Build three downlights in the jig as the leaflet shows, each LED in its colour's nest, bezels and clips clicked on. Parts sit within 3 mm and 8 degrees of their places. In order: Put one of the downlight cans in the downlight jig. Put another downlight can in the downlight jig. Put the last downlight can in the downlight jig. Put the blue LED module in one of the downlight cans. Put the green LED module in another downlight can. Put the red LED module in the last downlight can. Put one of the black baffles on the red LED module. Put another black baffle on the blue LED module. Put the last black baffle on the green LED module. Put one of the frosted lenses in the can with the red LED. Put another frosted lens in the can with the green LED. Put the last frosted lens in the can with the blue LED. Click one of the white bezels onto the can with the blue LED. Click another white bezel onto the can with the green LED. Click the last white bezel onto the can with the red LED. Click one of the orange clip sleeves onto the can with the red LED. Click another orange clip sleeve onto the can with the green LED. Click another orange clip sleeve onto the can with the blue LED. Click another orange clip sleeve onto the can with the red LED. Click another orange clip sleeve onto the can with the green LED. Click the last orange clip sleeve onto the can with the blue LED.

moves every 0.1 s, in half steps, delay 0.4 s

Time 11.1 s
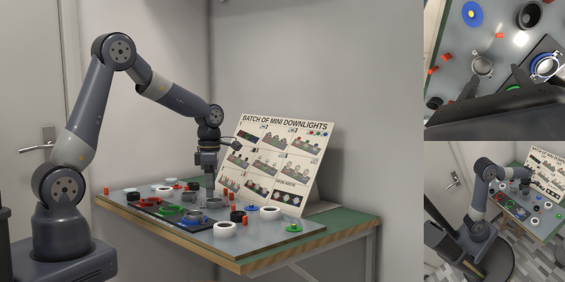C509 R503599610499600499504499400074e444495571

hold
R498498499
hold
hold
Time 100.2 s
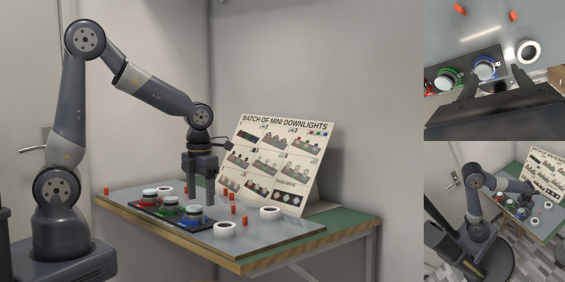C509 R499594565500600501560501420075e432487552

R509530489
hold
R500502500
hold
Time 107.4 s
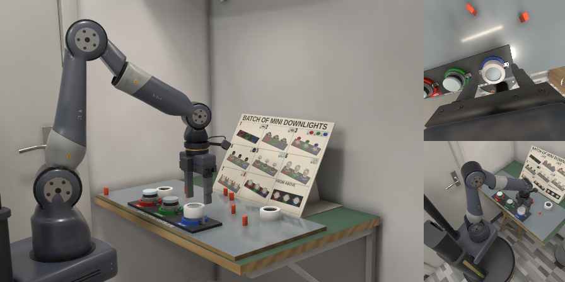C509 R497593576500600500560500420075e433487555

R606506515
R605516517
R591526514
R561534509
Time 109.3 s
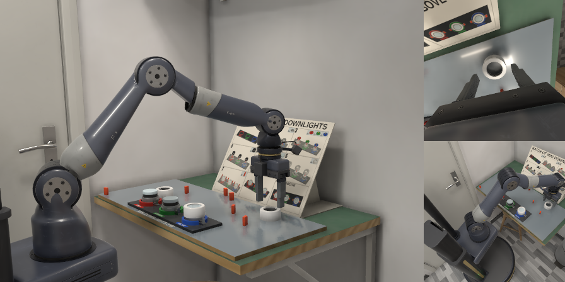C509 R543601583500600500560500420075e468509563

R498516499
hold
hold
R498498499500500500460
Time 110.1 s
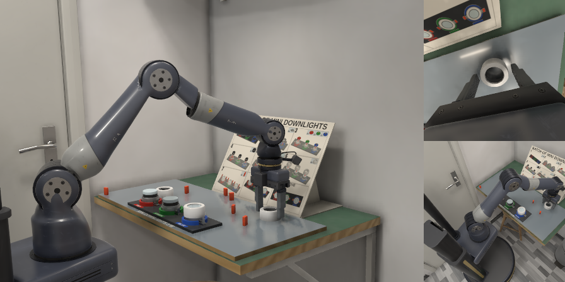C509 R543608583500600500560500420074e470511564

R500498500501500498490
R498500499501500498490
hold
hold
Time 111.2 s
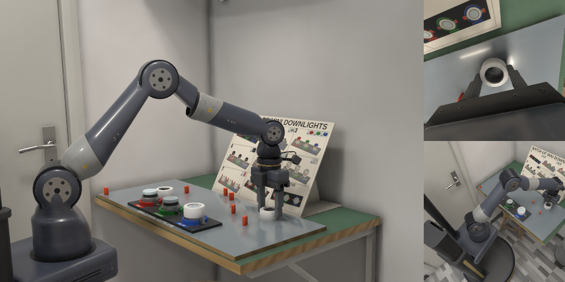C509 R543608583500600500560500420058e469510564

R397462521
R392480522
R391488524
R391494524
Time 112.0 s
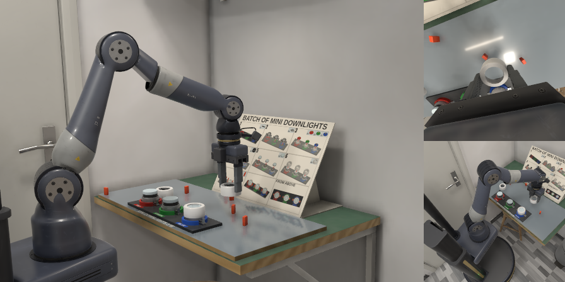C509 R510591590501600500560500420058e439490561

R400500520
R425506516
R450512511
R478510506
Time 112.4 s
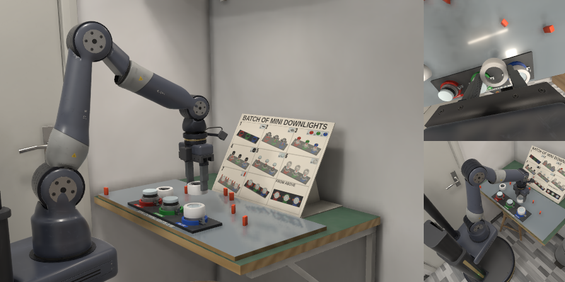C509 R486591595501600500560500420058e423485558

hold
hold
hold
hold
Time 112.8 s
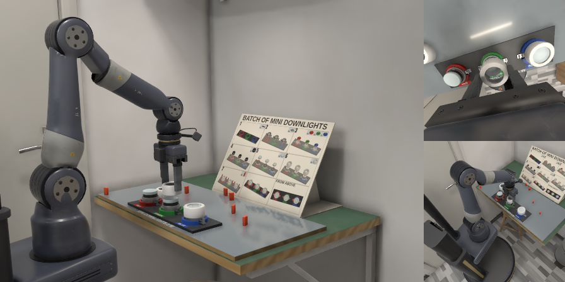C509 R472592598501600500560500420058e418484556

hold
R503500499
hold
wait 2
R500508500
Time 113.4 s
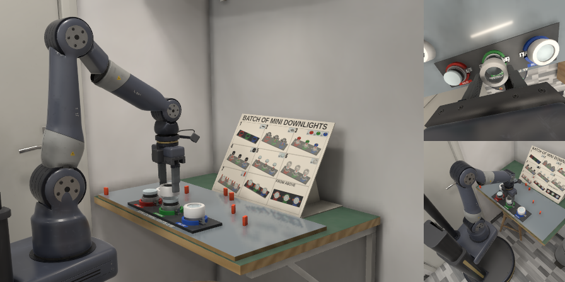C509 R472593598500600500560500420058e418484556

R500516500
R500522500
R501522498
R501522498
R500522500
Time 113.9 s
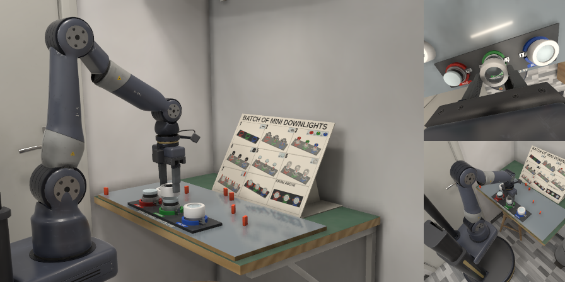C509 R472594598500600500560500420058e419485557

R500518500
R498516499
R501518498
R501520498
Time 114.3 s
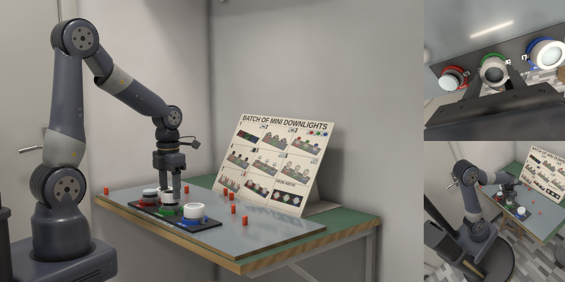C509 R472599598500600500560500420058e422485559

R501524498
R501530498
hold
R501528498
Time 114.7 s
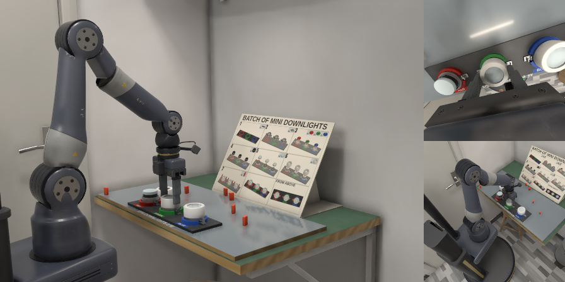C509 R472601598500600501560500420058e423486560

hold
hold
R501512498
R501502498499500502512
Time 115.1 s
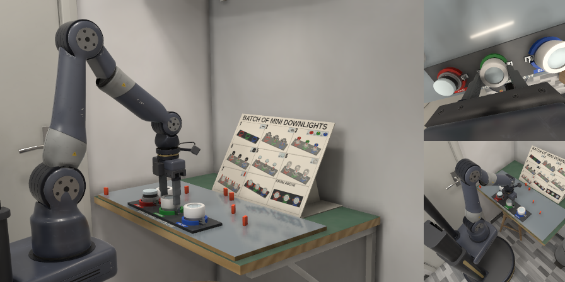C509 R472602599501600501560500420058e423486560

R501500498
hold
hold
R498494499
R500474500
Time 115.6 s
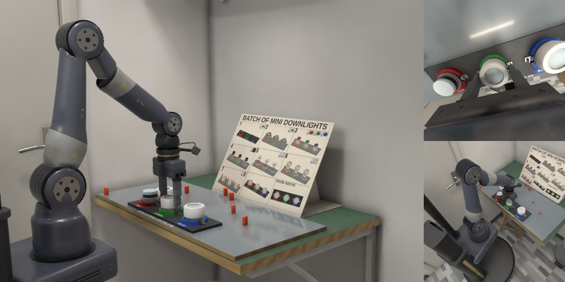C509 R472602598500600501560500420070e423486560

R499456506500500500506
R495456534
R488466567
R483482598
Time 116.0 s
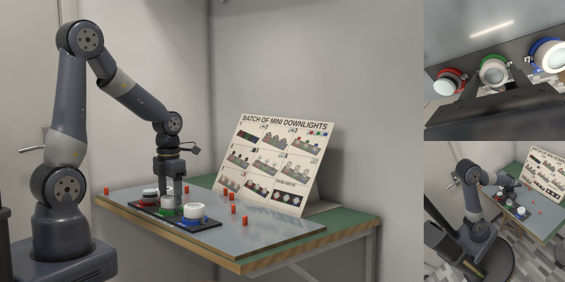C509 R472600598500600501560500420070e422485559

R478494614
R477502620
R478504623500500500500
R478512618
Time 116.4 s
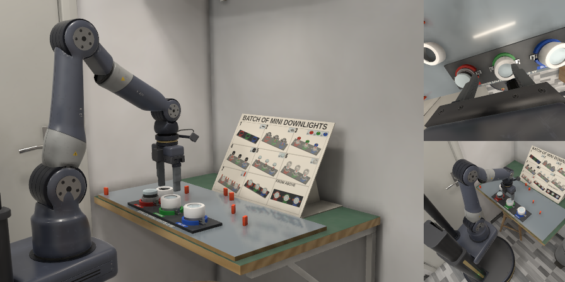C509 R470592612500600500560500420076e421486562

R479524609
R486536579
R493540542
R497526514
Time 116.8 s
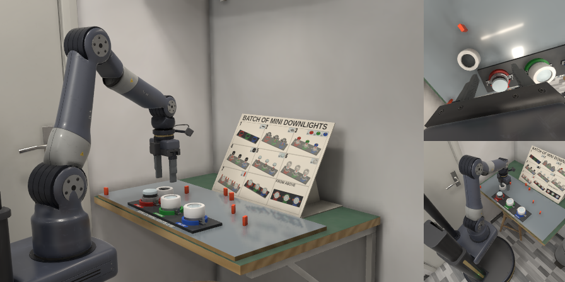C509 R465593637500600499560499420076e426490577

R499510502
hold
hold
R501498498
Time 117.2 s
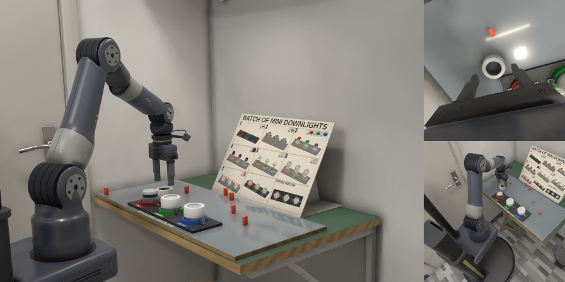C509 R462601649500600499560499420076e428495587

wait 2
R499498497
hold
R501498498
hold
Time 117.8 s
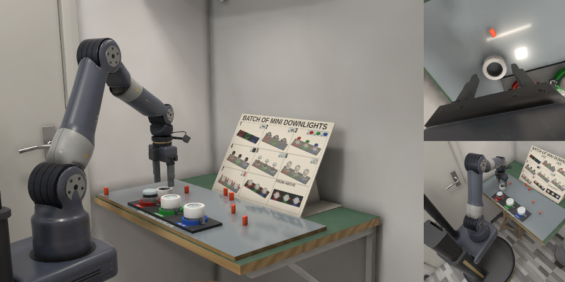C509 R462601649500600500560500420076e429495587

hold
R499514497
R499530497
R501536498
R501528498
R499514497
R499504497
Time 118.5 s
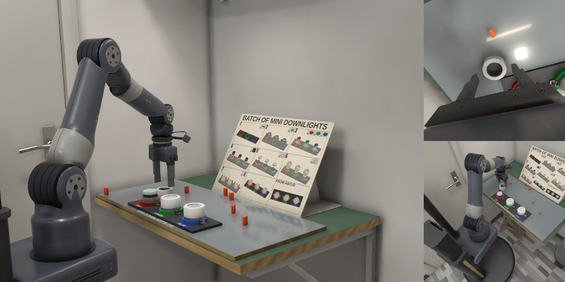C509 R462603649500600500560500420076e429496589

hold
R501500498500500500460
R501500498500500500460
R501498498500500500460
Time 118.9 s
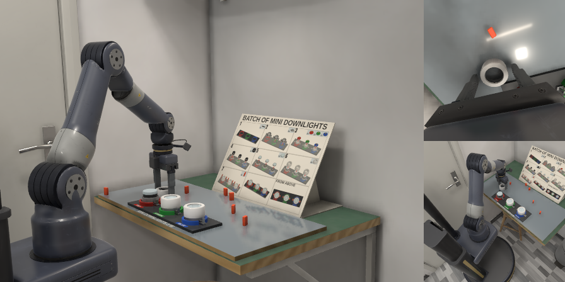C509 R462608649500600500560500420076e430497590

R499498497500500500460
R498498499500500500490
R500498500500500500490
R501498498500500500490
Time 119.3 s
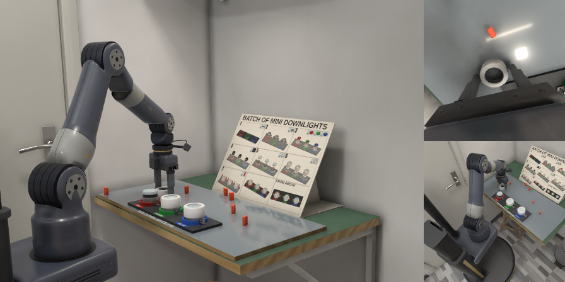C509 R463608649500600500560500420060e430498590

hold
hold
hold
hold
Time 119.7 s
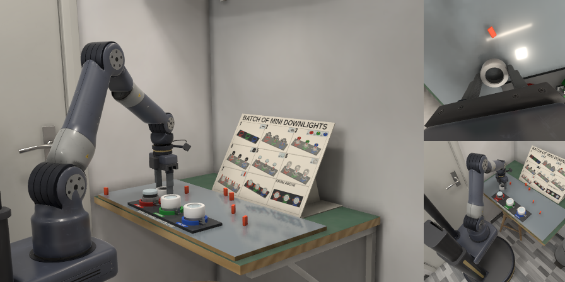C509 R463608649500600500560500420058e430498590

hold
R499472497
R497444489
R487428461
R478430428
R469444403
R466472397
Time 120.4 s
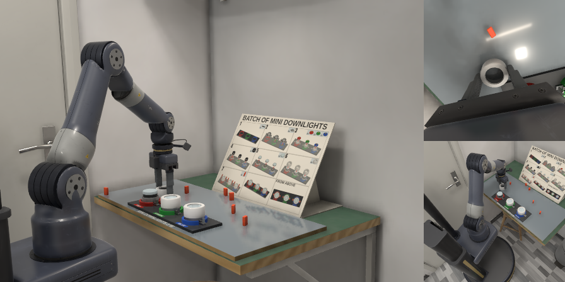C509 R462604649500600500560500420058e429495587

R472494414
R482508442
R492510473
R497504489
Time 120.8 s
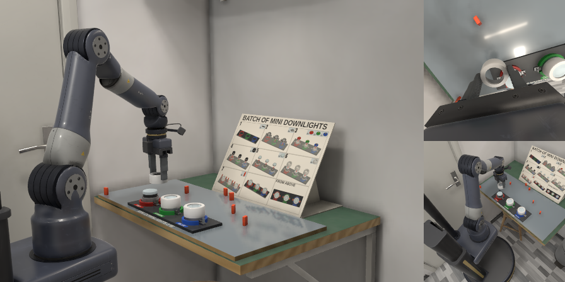C509 R457591633500600500560500420058e420487569

hold
R500500500
hold
hold
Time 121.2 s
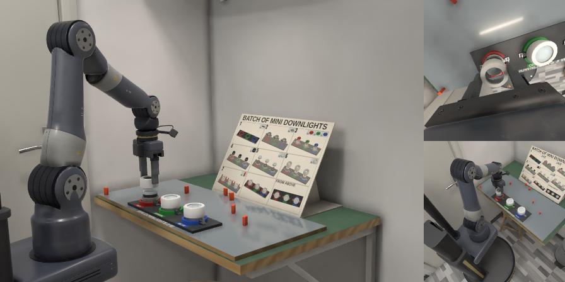C509 R454592622500600500560500420058e417485564

hold
R500500500
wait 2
R501500498
hold
R501504498
R501512498
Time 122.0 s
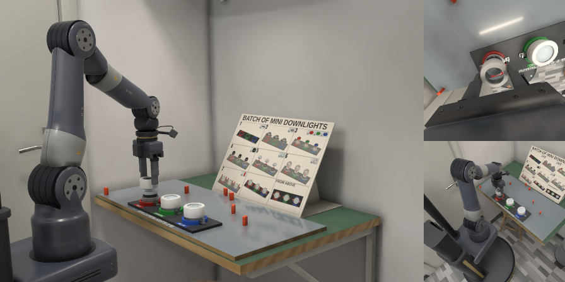C509 R454592622500600500560500420058e417485564

R501520498
R501524498
R500522500
R498522499
R499520497
R501516498
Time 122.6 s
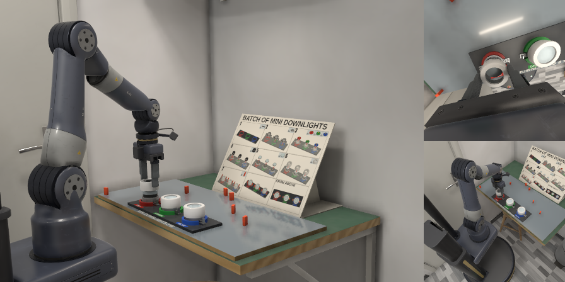C509 R454596622500600500560500420058e418486566

R500514500
R500518500
R501522498
R501528498
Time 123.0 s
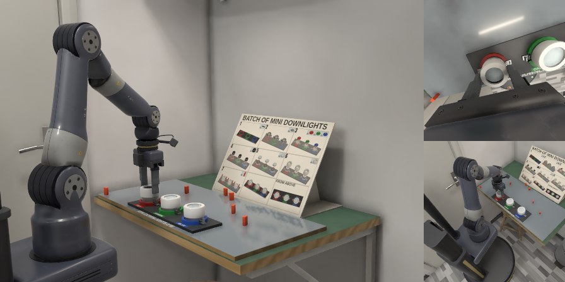C509 R454600622500600500560500420058e420487568

R501530498
hold
hold
hold
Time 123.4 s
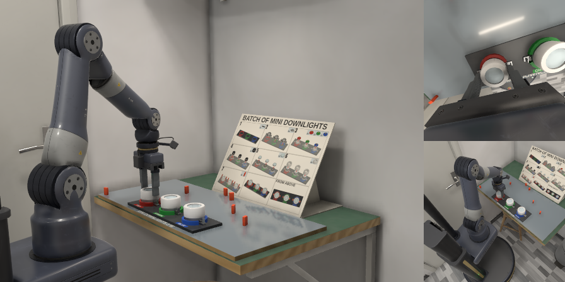C509 R454602622500600500560500420058e421487570

R499512497
R499502497499498502512
R499500497
R498500499500500500500
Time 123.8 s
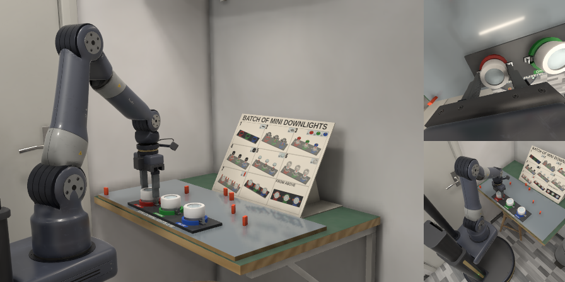C509 R454602623500600500560500420058e421487570

R500498500
R501494498
R501478498
R496460503500500500460
